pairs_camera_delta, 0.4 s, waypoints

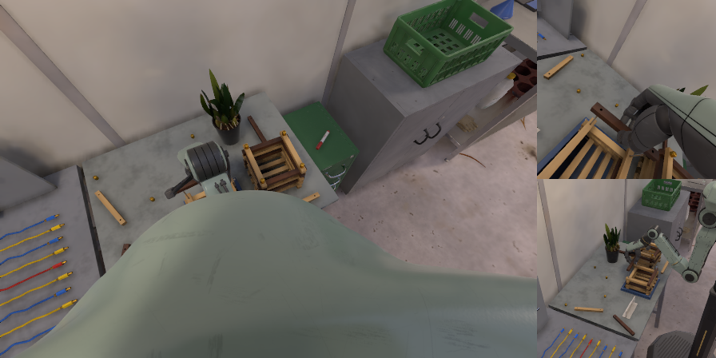R -210 -4 759, 2 48 87, -56 -72 41, 13, tips 21 43 148, 28 76 148, 4 74 147, -14 49 80. Base. Camera 878, 0 -44 -90

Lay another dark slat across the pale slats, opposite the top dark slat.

position x=+1 y=+11 z=+23 rotation rx=+0.0 ry=-0.2 rz=+0.7 grip=-13 thumb thumb_x=+1 thumb_y=+16 thumb_z=-6 index index_x=+0 index_y=-7 index_z=-2 middle middle_x=+1 middle_y=-7 middle_z=-3 ring ring_x=+0 ring_y=+0 ring_z=+0 | base forward=+0 left=+0 turn_left=+0.0
